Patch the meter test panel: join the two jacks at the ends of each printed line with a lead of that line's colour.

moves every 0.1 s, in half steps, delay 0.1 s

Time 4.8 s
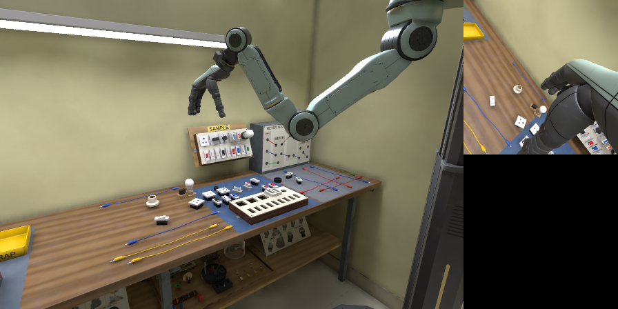C515 R479521478500600500417500556115t519487648i527625649m505626650r484626645e560531465

hold
Rm500498500
Ri497500500m500477498r500488501
Ri495500500m501448482r500451492
Ri493500499m502437455r502431465
Rm502456451r503443438
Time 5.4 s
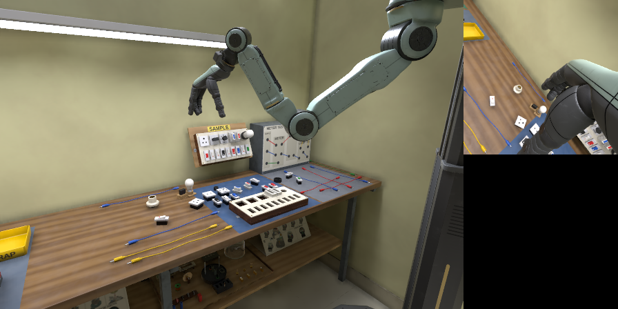C515 R479521478500600500417500556105t519487648i524625649m505597645r484605646e560531465

Rm502482466r504475447
Rm501496487r501495472
Rm500498492r500500492
Ri500501500m500500494
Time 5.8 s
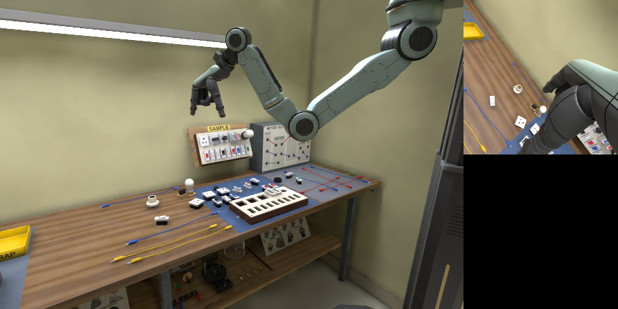C515 R479521478500600500417500556081t520487647i520621650m508553595r487548582e560531465

R508516502492494506500t500503501i500497500m500500496
R522542505483484515500t500507501i500493500
R546566510473478515500t500510501i500491500
R575580513466476509500t500510500i500491500
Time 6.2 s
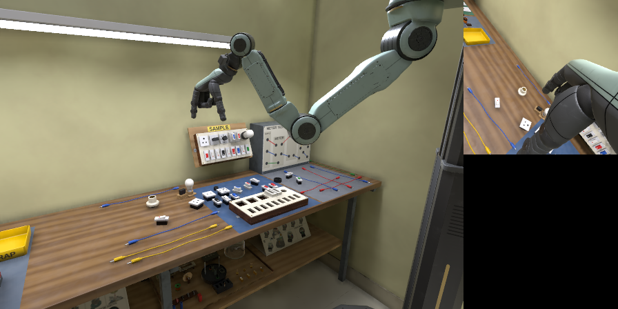C515 R481528478494599491413499549072t520493649i520615650m508553590r487548580e570541470

R591588514464480504500t500510500i500490500
R597588512466484497500t500510500i500490498
R599588512470486493500t500510500i500490492
R599586516474488491500t500510495i501490487
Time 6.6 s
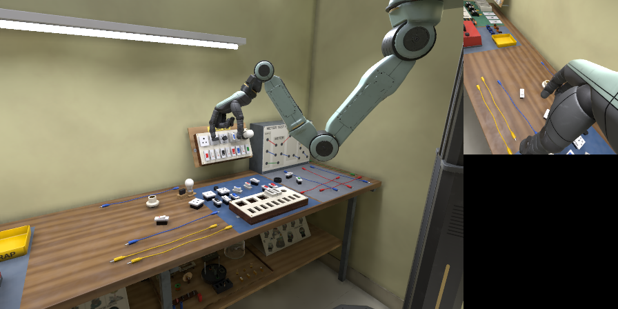C515 R498544479494595469407506537055t520504649i520603649m508553590r487548580e588553477

R601584520476490491500t500511488i502491484
R601582520477492489500t501510484i502491489
R601582522479494489500t502507486i502491495
R599582522479496489500t502507491i501491498
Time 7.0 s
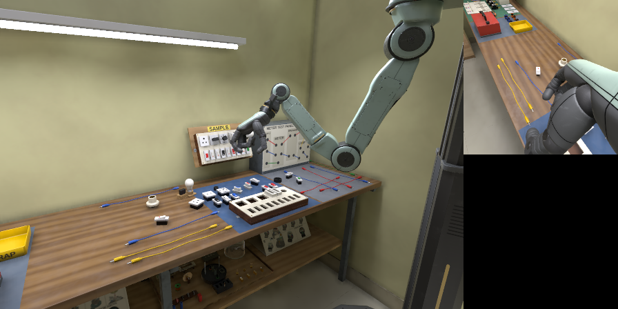C515 R521562482502588452405517527033t521519637i522589632m508553590r487548580e610563478

R599580522481496489500t501508496i501494499
R599580524483496489500t500510499i500495500
R599580526483498489500i500495501
R597576526485498489500t500506500i500496500
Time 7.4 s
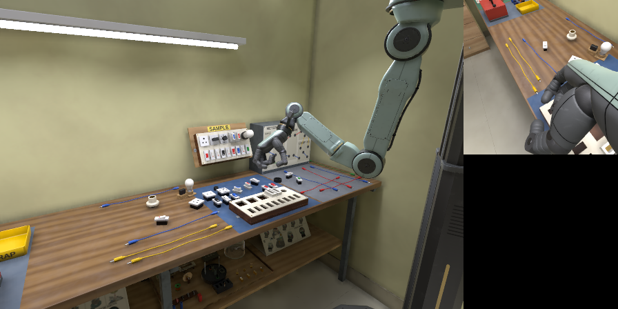C515 R543579486509579440406527522018t522529629i523580630m508552589r487548580e629567472

R585566522490498490500t500499499i500497499r500500499
R565552517492498492500t501507496i502489495m500500497r500500497
R538532510496498494500t500499500i500499500m500500501r499500500
R514512505t500502501i499503501m500500501r500500501
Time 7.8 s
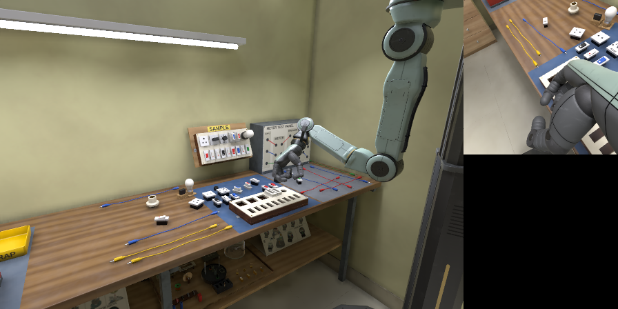C515 R562594490514572432408534518010t522534628i524573629m508552589r487549579e638568465

R502502502
hold
Rt500501500
B500500499
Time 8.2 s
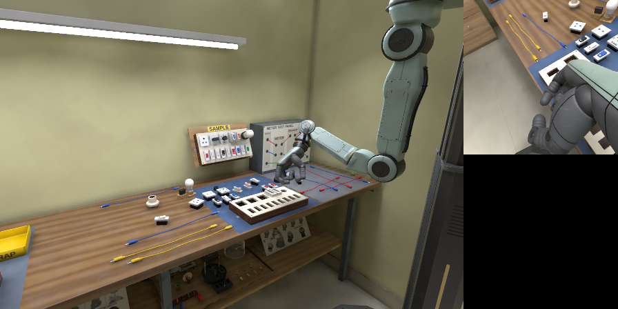C515 R564595491515572432408536517009t522536629i524576630m508552590r487549580e639568465

B501500495
B502500490
B502500486
B503500481
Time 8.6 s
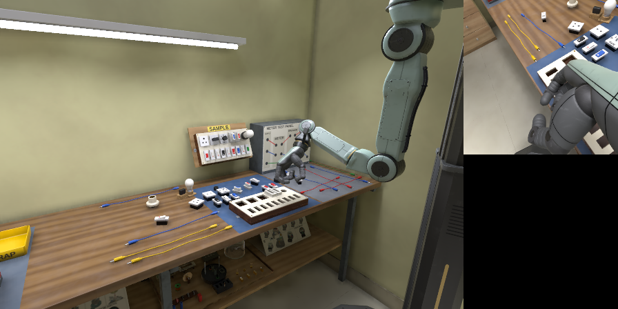C515 R564595492514572432408536518009t522537629i523576630m508552590r487549580e639568465

B504500477
B505500472
R500500502 B505500468
B506500464
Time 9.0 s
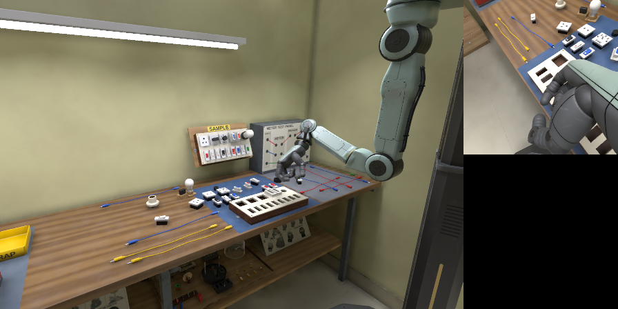C515 R566595499510572431410536525009t522537629i523576630m508552590r487549580e638568467

B507500460
B507500456
B508500453
B509500450
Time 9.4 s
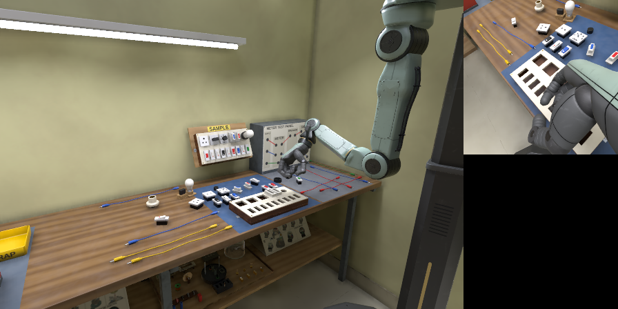C515 R570595512501572430414536535009t522537629i523576630m508552590r487549580e638568471

B509500446
B509499443
B510499441
B511499439
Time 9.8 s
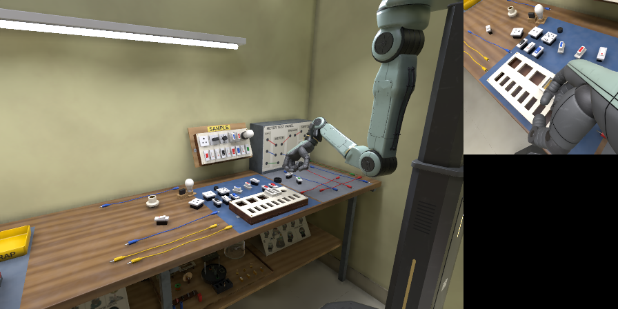C515 R577595527490572431421536549009t522537629i523576630m508552590r487549580e638568476

B511499437
B511499434
B511499433
R502500500 B512499432
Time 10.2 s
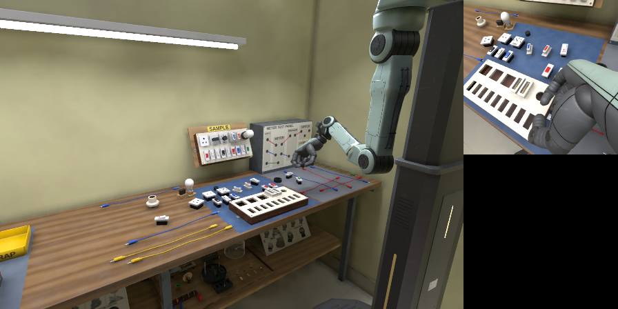C515 R589595544477572434432536564009t522537629i523576630m508552590r487549580e639568483

R502500500500502500500 B512499431
B512499430
B512499430
B512499430
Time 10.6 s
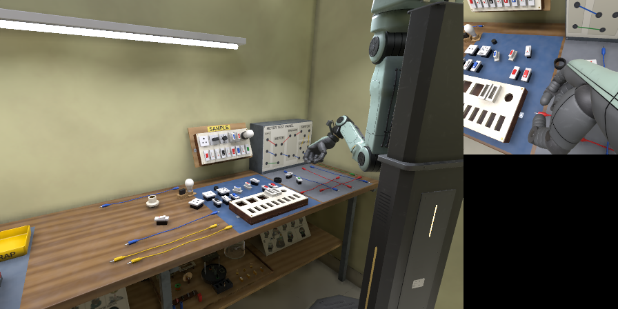C515 R609595561461572442449536578009t522537629i523576630m508552590r487549580e642568490

B511499430
B511499431
B512499432
B512499433
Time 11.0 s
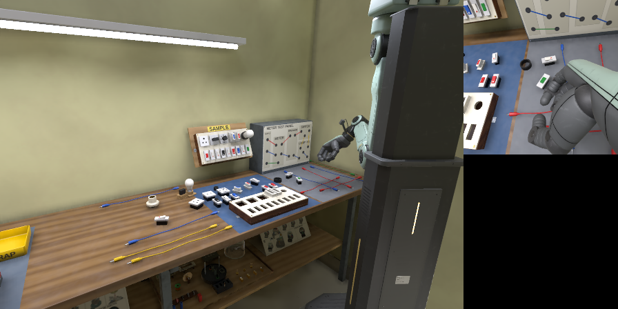C515 R626595571451572451465536587009t522537629i523576630m508552590r487549580e645568494

B511499434
B511499436
B510499438
B510499440
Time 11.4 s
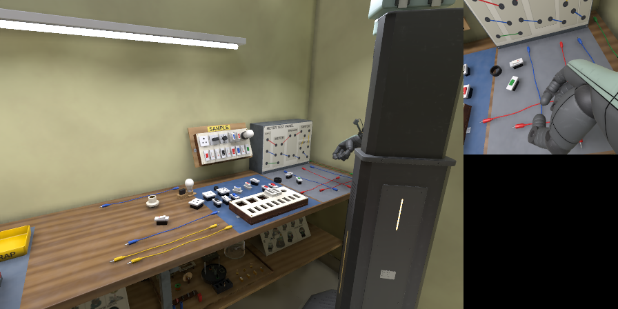C515 R649595578441572463486536592009t522537629i523576630m508552590r487549580e651568500

B509499443
B509499446
B509499448
B508499452
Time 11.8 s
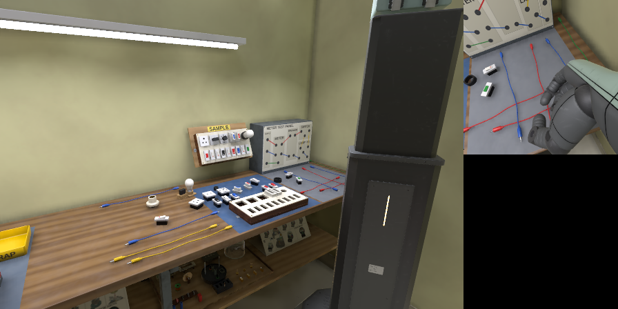C515 R666595580436572472500536593009t522537629i523576630m508552590r487549580e654568502

B507499455
R498500500 B507499460
B507499463
B505499467
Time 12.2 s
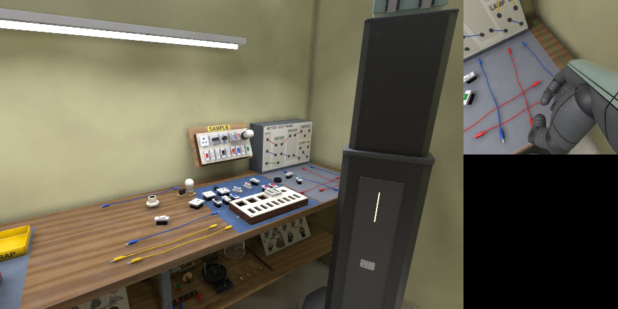C515 R682595579432572483514536592009t522537629i523576630m508552590r487549580e659568504

B504499471
B504499475
R500500500500498500500 B504499480
R500500500 B503499484
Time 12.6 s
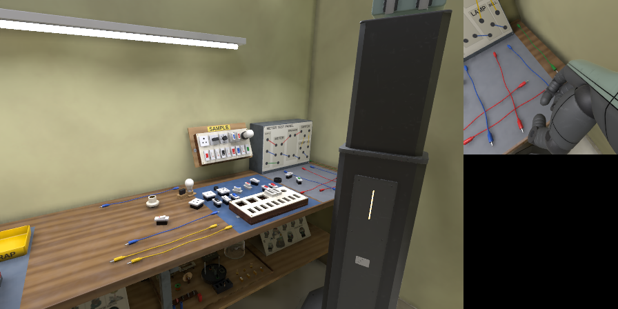C515 R690595578431572488521536591009t522537629i523576630m508552590r487549580e661568504

B501499489
R498500500 B500499493
hold
hold
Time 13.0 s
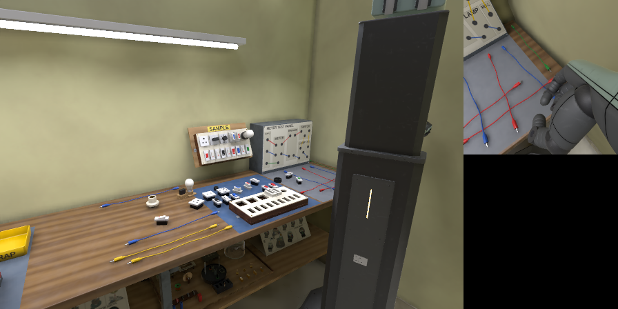C515 R694595577431572490524536590009t522537629i523576630m508552590r487549580e662568505

hold
R487492521502502498500 B500500500
R468488541504506496500
R449496562506508494500
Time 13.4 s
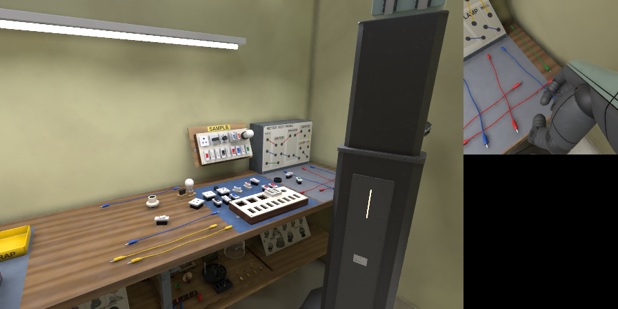C515 R693595579431572491525535590009t522537629i523576630m508552590r487549580e662568504

R435508579508512492500
R430512583508514490500
R429514579508514492500
R431512571510514492500
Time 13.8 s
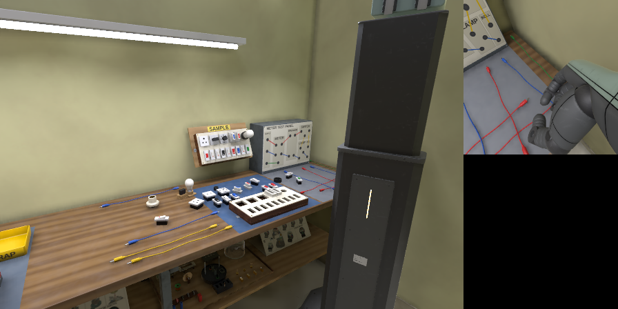C515 R680596595436577498534530589009t522537629i523576630m508552590r487549580e660568501

R429508565510516492500
R429504559508516490500
R426500551508516490500
R424498543508516492500
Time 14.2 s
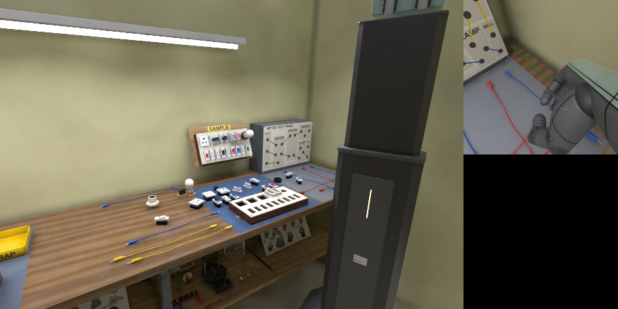C515 R663598612443581510546522586009t522537629i523576630m508552590r487549580e660568498

R424498537508516492500
R423502531508516492500
R423504523506516492500
R423506519504514490500
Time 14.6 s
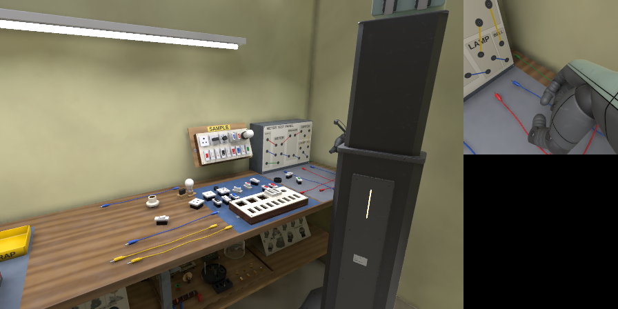C515 R649598620449584519556516581009t522537629i523576630m508552590r487549580e662568498

R423514517504514490500
R421524515504514492500
R419530514504514492500
R412538512504516490500
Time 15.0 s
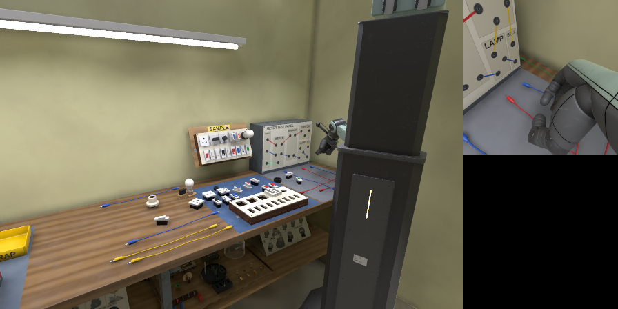C515 R632601624459587526566509575009t522537629i523576630m508552590r487549580e662568503

R404550512503518488500
R405558514502516490500
R413562514502514492500
R423562513502512492500
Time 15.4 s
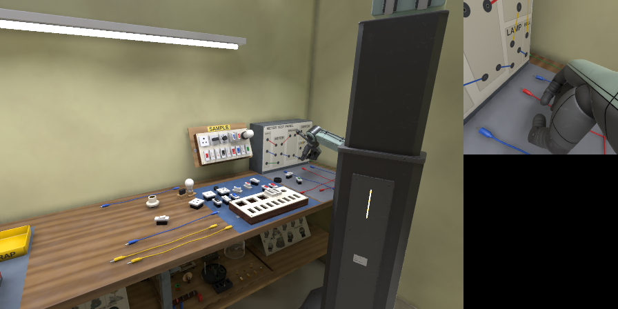C515 R612612628470590533575501566009t522537629i523576630m508552590r487549580e656567514

R440560513500510494500
R458554510498506496500
R480532505
R494508502500500500500
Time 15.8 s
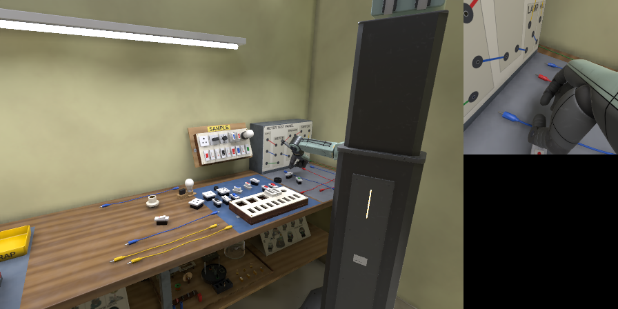C515 R599625631478591535580496560009t522537629i523576630m508552590r487549580e645565524

hold
R502498498
R498502504500502500500
R483506521500506500500
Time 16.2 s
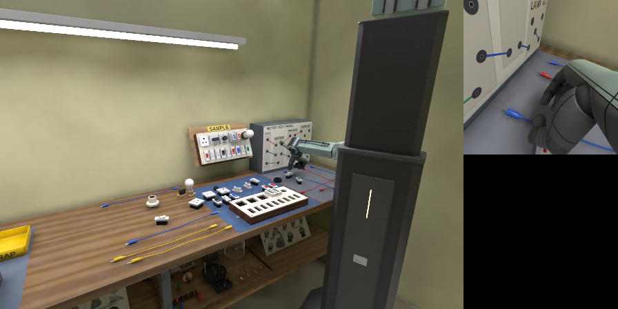C515 R598626631478591535580496560009t522537629i523576630m508552590r487549580e644564525

R468514537500508500500
R466530540498508500500
R473540533
R485540521500502500500
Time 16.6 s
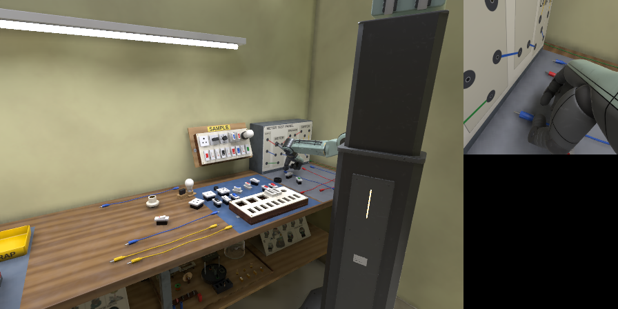C515 R593630638480591536583497556009t522537629i523576630m508552590r487549580e636560534

R494530508
R498516500
hold
hold
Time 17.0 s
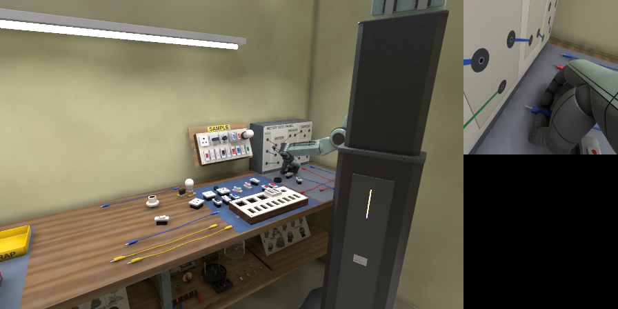C515 R590637641480591536584496555008t522537628i523576630m508552590r487549580e631557539

Rt499500500i500498500
R502502500t500503501i501496501
Ri501495501
Ri501495500
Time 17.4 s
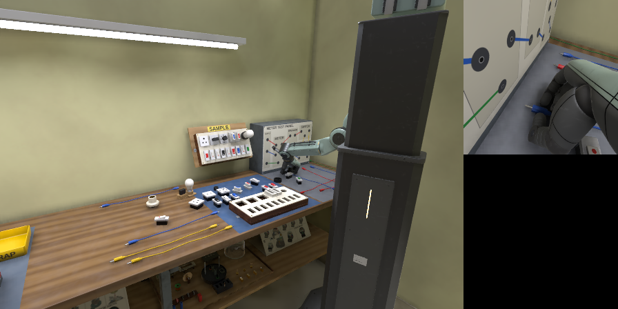C515 R590637640480591536583497555006t522538628i524575631m508552589r487549580e631557539

Rt499502500i500494499
Rt499503500i500494500
Ri500495500
Rt500500499i501499499
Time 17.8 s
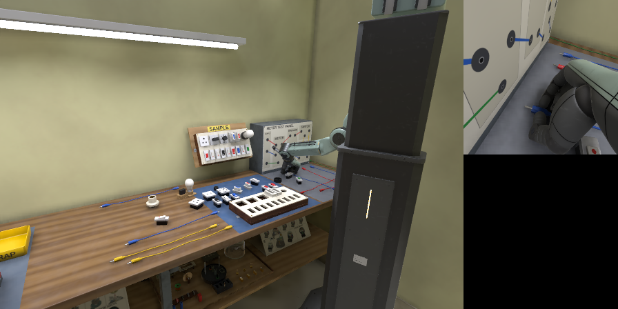C515 R590637640480591536584497555000t523541629i524568631m508552589r487549580e631557539

Rt500503498i501497497m500500497r500500497
Rt500506497i501494496m500500496r500500496
Rm500500496
Rt500507497i501494497m500500496r500500497
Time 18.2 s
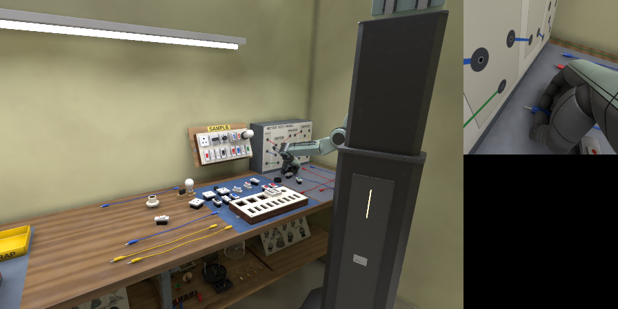C515 R590637640480591536584497555000t523541628i525567630m508552587r487549577e631557539

Rm500500496r500500497
Rm500500496r500500497
Rm500500496r500501497
R502496500m500500496r500501497
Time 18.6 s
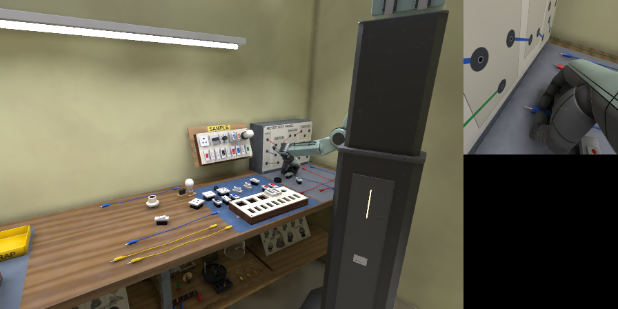C515 R591637640480591536584497555000t523541628i525567630m508553581r487549573e631557539

R510476504500500498500
R523452511498498496500t501506498i501495498m500501497r500501497
R545438524494496492500t501503499i501497499
R562436537490496490500i500497499m500501499r500501499
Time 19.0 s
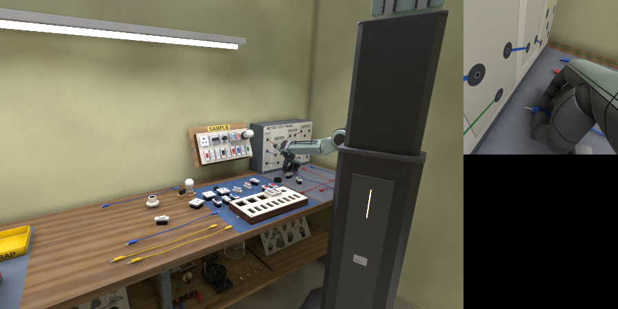C515 R594630642482592534583495556000t522542628i525567630m508553577r487550569e635559538

R558442544488500497500m500500501
R546452538488504505500
R535462516500504510500
R526472499511504512500t500503499m500500501r500500501
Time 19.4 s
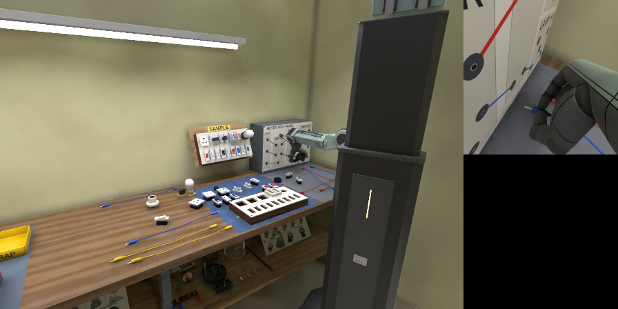C515 R605619649483595527583499556000t523542628i525567631m508553577r487551569e638558541

R504488506510502508500
R487502525506502502500
R485506523
hold
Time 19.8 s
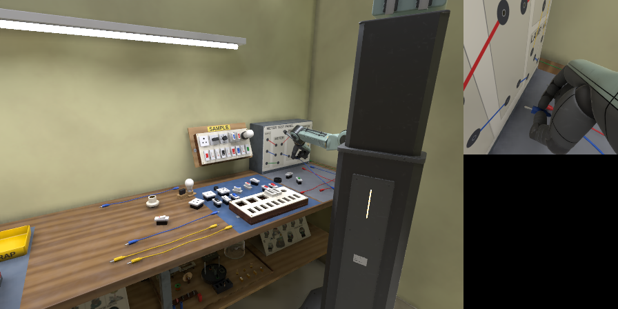C515 R607616652478592533584501554000t523542628i525567631m508553578r487551570e640559540

Rm500500501
hold
R502498498
hold
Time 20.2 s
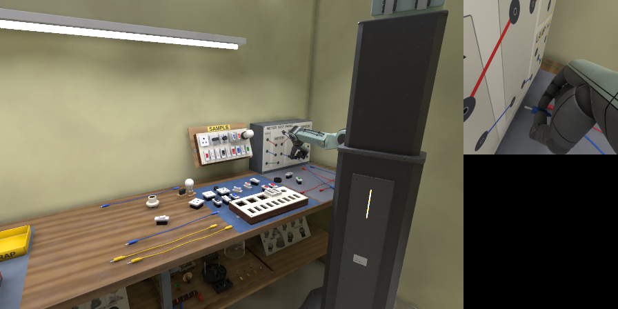C515 R606616653479592533584500554000t523542628i525567631m508553579r487551570e640559541

hold
R496500504500502500500
R490496508500506500500
R487496515500508500500
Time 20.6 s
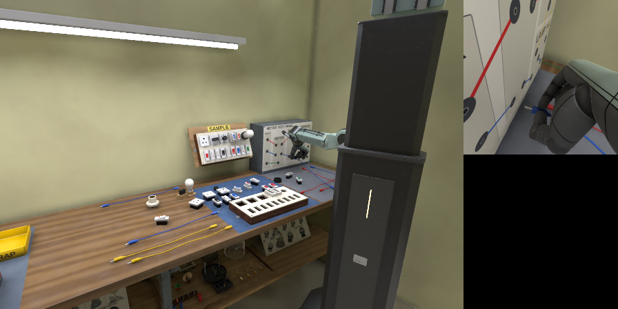C515 R606616653479592533584500554000t523542628i525567631m508553579r487551570e639558541

R487498517
R489500515500502500500
R492498510
R496498506
